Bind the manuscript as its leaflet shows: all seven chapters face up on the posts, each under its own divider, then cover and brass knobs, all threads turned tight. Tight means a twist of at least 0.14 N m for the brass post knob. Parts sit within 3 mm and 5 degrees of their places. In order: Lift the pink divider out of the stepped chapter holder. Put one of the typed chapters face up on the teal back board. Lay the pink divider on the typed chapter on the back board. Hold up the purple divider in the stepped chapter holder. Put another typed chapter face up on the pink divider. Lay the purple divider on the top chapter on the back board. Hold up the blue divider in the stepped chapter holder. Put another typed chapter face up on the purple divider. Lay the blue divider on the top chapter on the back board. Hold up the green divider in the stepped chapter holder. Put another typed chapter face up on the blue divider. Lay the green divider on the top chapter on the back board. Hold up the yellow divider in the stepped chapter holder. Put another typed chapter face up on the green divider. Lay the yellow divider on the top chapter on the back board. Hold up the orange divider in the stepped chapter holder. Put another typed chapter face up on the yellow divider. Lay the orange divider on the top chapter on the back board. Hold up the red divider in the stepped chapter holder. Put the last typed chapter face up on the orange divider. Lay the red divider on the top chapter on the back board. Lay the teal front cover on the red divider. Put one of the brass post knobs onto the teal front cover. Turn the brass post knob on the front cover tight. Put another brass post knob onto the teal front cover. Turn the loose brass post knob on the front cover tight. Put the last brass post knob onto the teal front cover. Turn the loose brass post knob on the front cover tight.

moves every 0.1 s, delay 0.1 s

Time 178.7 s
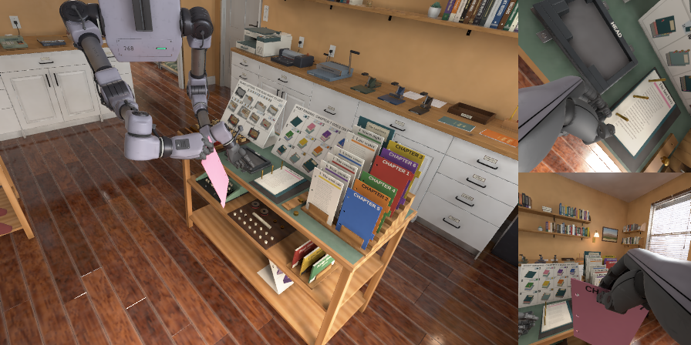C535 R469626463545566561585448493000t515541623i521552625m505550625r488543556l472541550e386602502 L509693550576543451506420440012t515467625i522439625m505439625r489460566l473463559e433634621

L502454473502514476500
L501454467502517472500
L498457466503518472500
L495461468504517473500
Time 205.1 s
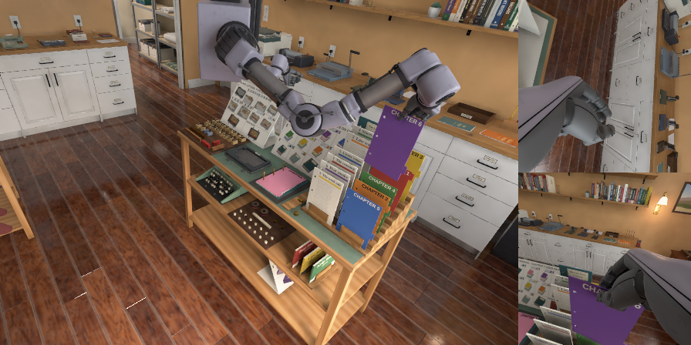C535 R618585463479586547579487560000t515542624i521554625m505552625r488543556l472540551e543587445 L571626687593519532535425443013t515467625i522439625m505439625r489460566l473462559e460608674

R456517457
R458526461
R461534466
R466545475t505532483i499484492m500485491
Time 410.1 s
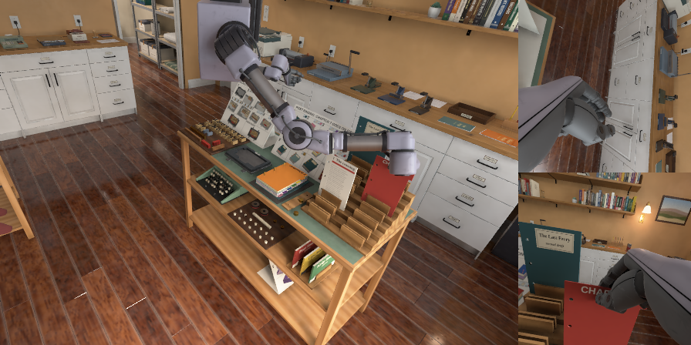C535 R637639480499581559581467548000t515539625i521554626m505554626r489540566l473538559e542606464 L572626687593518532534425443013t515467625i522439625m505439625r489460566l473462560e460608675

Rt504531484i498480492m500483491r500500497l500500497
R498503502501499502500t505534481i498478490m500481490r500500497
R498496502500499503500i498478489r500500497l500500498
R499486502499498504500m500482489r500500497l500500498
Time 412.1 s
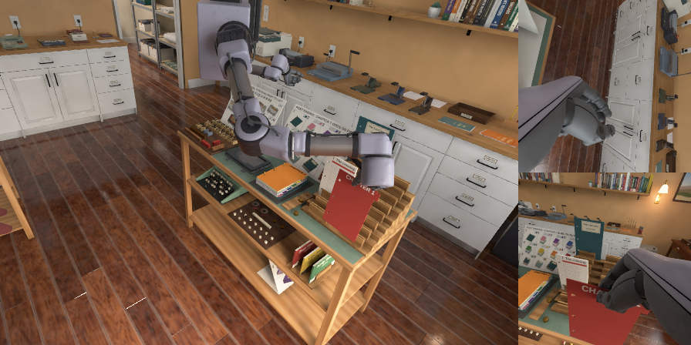C535 R587631435479585548579486560000t515541624i521552626m505551625r488543555l472540551e504589424 L572626687593518532534425443013t515467625i522439625m505439625r489460566l473462560e460607675

R494517513m500489494
R499513514
R501507509
hold
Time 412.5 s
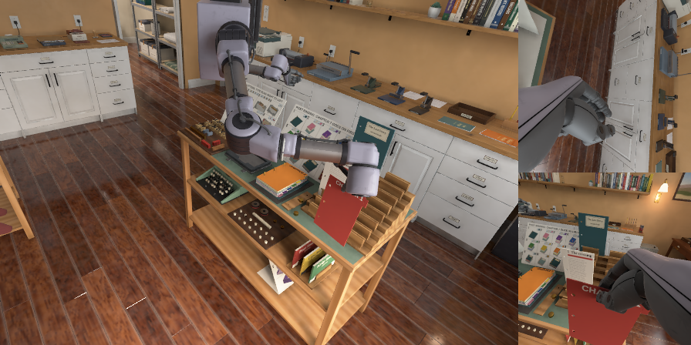C535 R582638438480585548579485559000t515541624i521552626m505551625r488543555l472540551e499588423 L572626687593518532534425443013t515467625i522439625m505439625r489460566l473462560e460608675

hold
hold
R500500500500500499500
B498499495
B495498487
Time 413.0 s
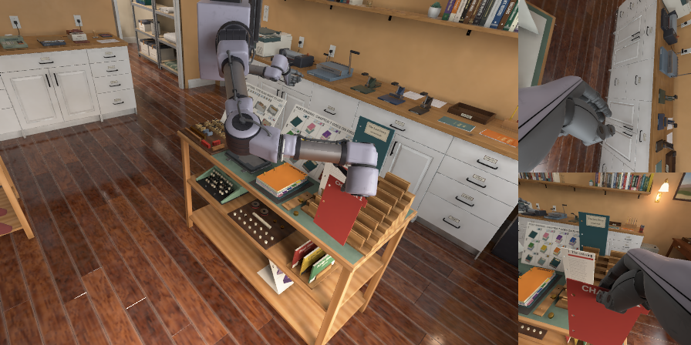C535 R583638439480585548579485559000t515541624i521552626m505551625r488543555l472540551e499588423 L572626687593518532534425443013t515467625i522439625m505439625r489460566l473462560e460608675

B492497477
B488495467
B485494458
B482493450
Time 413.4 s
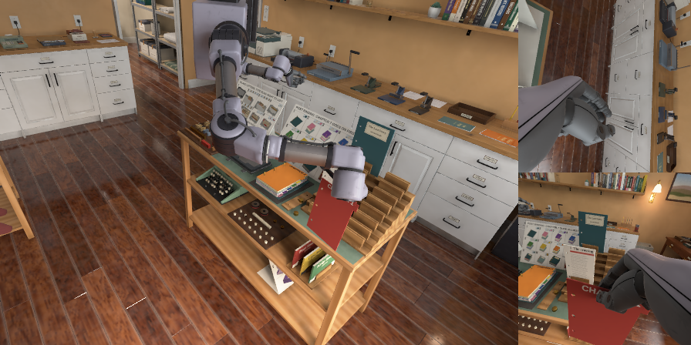C535 R572638432483585550583485554000t515541624i521552626m505551625r488543555l472540551e487588421 L577626680595518526531425441013t515467625i522439625m505439625r489460566l473462560e464608674

B479492442
B476491436
B474491430
B472490424
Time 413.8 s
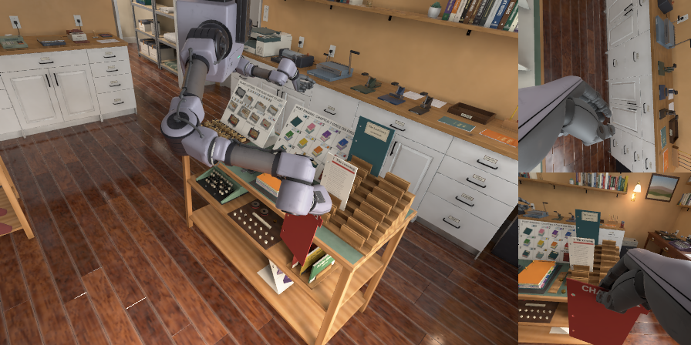C535 R542638414492585552590485540000t515541624i521552626m505551625r488543555l472540551e457588417 L587626658598518511521425437013t515467625i522439625m505439625r489460566l473462560e475608671

B471490421
B470489417
B470489416
B469489416
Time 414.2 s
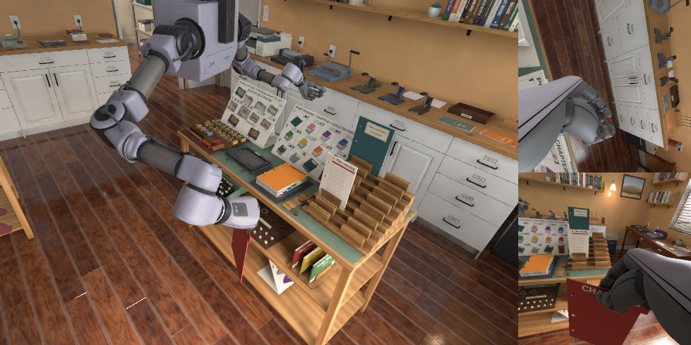C535 R496638398504585552597485518000t515541624i521552626m505551625r488543555l472540551e413588421 L595626626598518488506425434013t515467625i522439625m505439625r489460566l473462560e489608663

B469490416
B470490418
B471490419
Rt505527487i499484493m500488493 B473490424
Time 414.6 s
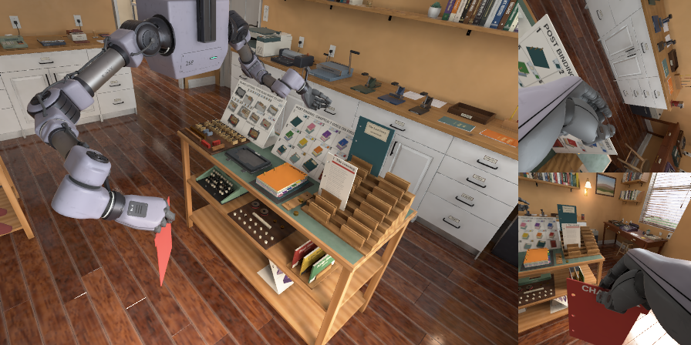C535 R444638393516585550599485494000t515541624i521552626m505551625r488543555l472540551e369588435 L595626590592518465490425434013t515467625i522439625m505439625r489460566l473462560e502608652

Rt505526488m500489494 B474490429
Rt504525488 B477491436
B479492443
Rt504527487m500488494 B482493450
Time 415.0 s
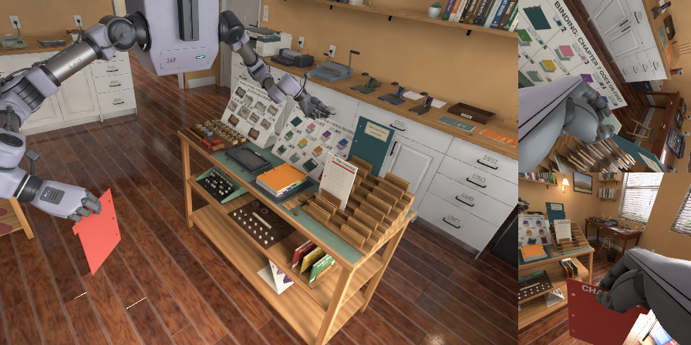C535 R399638399526585545595485474000t515541624i521552626m505551625r488543555l472540551e335588456 L589626561583518447476425438013t515467625i522439625m505439625r489460566l473462560e510608640

Rt504525488m500489494 B485494459
B488496467
Rt504527487i499483493m500488494 B492497477
Rt504525488i499484493m500489494 B496498486
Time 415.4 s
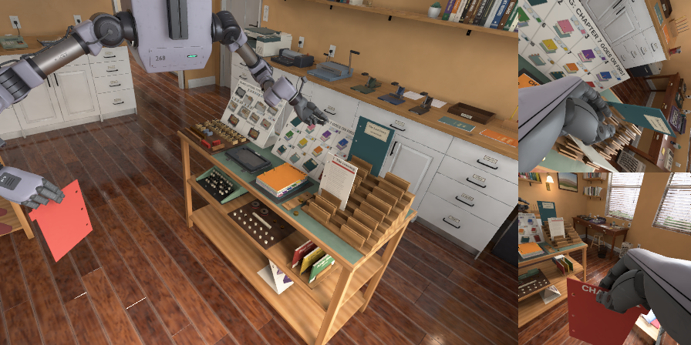C535 R374638408532585541591485462000t515541624i521552626m505551625r488543555l472540551e317588472 L582626544575518437469425441013t515467625i522439625m505439625r489460566l473462560e514608633

hold
hold
hold
hold
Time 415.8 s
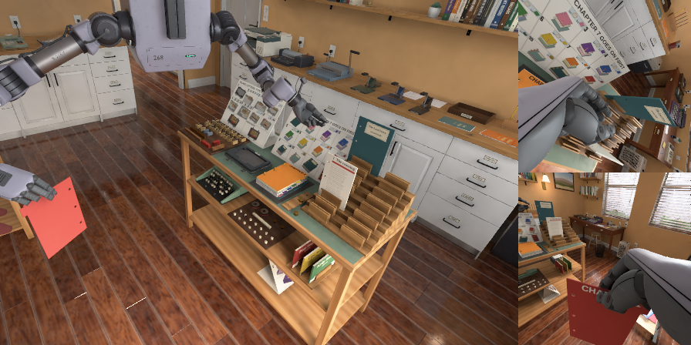C535 R369638409533585541590485460000t515540624i521552626m505551625r488543555l472540551e314588475 L580626540573518435467425442013t515467625i522439625m505439625r489460566l473462560e515608631

hold
hold
L501504503501497496500
L501509506503493491500
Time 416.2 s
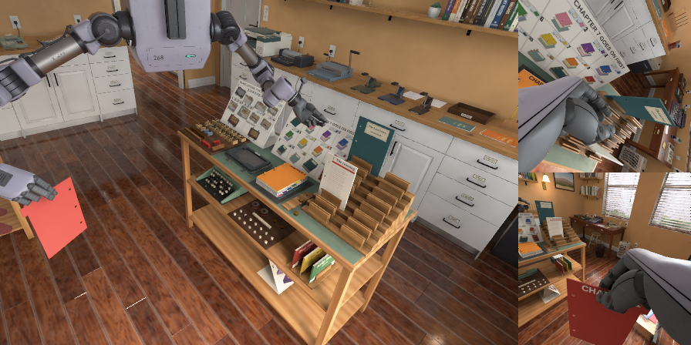C535 R369638409533585541590485460000t515540624i521552626m505551625r488543555l472540551e314588475 L580626540573518435467425442013t515467625i522439625m505439625r489460566l473462560e515608631

L500518510505488484500
L500524512508485479500
L498526508510487480500
L497525501511491482500
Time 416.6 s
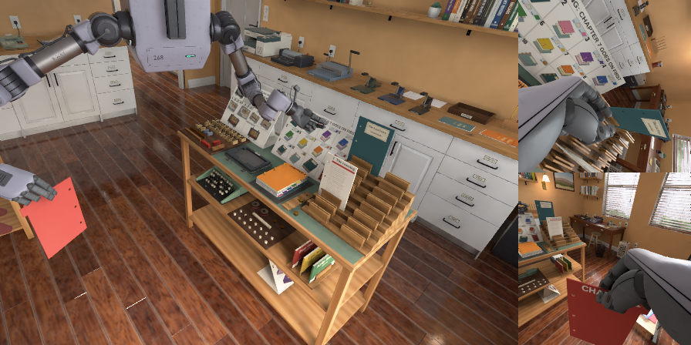C535 R369638409532585541590485460000t515540624i521552626m505551625r488543555l472540551e314588475 L582632545585506447463437432013t515467625i522439625m505439625r489460566l473462560e495626620

L496527494512495484500
L495530488514497485500
L495528485514499488500
L496524483513502492500
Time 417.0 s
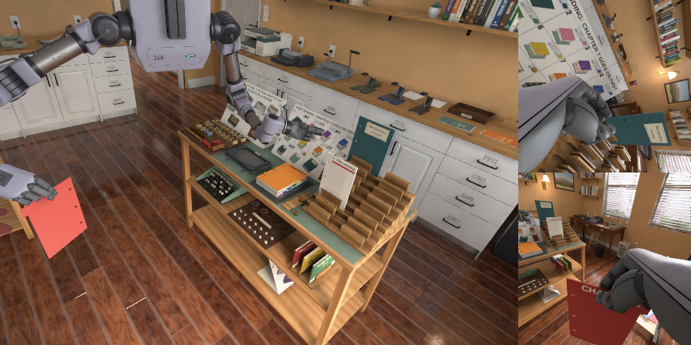C535 R369638409532585541590485460000t515540624i521552626m505551625r488543555l472540551e314588475 L580643543589493456457460419013t515467625i522439625m505439625r489460566l473462560e484634608

L498526476514505494500
L498532467516508494500
L498534460517510495500
L499532460515510497500
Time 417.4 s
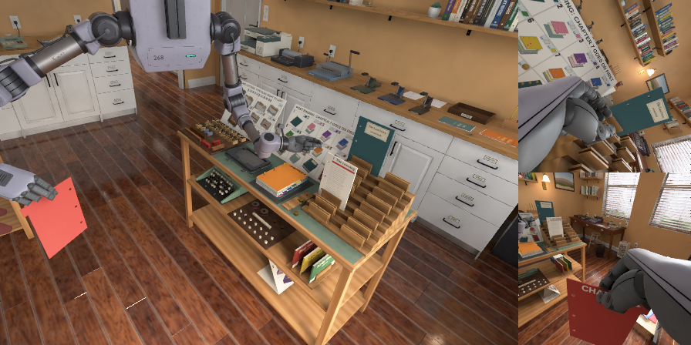C535 R369638409533585541590485460000t515540624i521552626m505551625r488543555l472540551e314588475 L579655532586493449449483416013t515467625i522439625m505439625r489460566l473462560e483637597

L500524469511508498500
L500515480507506499500
L500507492504503500500
hold
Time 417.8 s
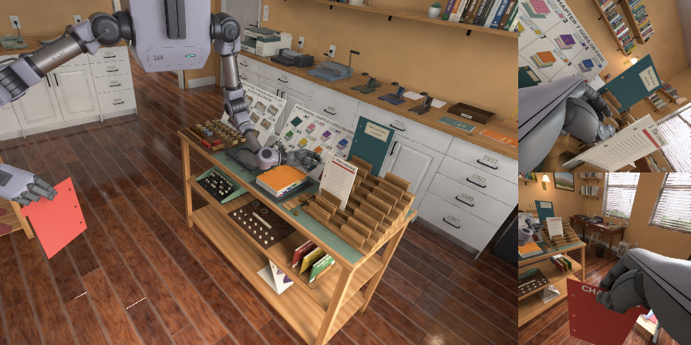C535 R369638409533585541590485460000t515540624i521552626m505551625r488543555l472540551e314588475 L578665519579499439439499421013t515467625i522439625m505439625r489460566l473462560e485638588

hold
L501499500
hold
L505499495
